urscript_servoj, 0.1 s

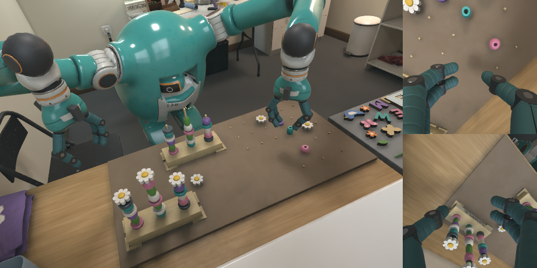R joints 7 111 50 109 116 -104 -85, 401 -382 215, -1 1 -100, -54 84 1, 60, tips 0 -39 145, 12 38 147, -12 38 146. L joints 138 57 -95 87 -69 84 77, 568 113 131, 0 0 -100, 94 35 0, 33, tips 0 26 145, 12 -24 147, -12 -25 147. Torso joints 309. Base. Camera 909 -345 581, -67 35 -65, 55 83 -12
servoj([0.1195, 1.9407, 0.8660, 1.9044, 2.0217, -1.8173, -1.4887]) # right
rq_move(134) # right
set_thumb([0.000, -0.039, 0.145]) # right
set_index([0.012, 0.038, 0.147]) # right
set_middle([-0.012, 0.038, 0.146]) # right
servoj([2.4050, 0.9873, -1.6528, 1.5195, -1.2092, 1.4716, 1.3517]) # left
rq_move(189) # left
set_thumb([0.000, 0.026, 0.145]) # left
set_index([0.012, -0.024, 0.147]) # left
set_middle([-0.012, -0.025, 0.147]) # left
set_torso([0.309])
set_base([0.000, 0.000, 0.0000])

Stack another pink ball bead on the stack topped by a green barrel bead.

servoj([0.1162, 1.9404, 0.8628, 1.9062, 2.0200, -1.8131, -1.4894]) # right
rq_move(133) # right
set_middle([-0.012, 0.038, 0.147]) # right
servoj([2.3462, 1.0025, -1.7004, 1.4490, -1.2423, 1.4167, 1.2894]) # left
rq_move(188) # left
set_torso([0.311])
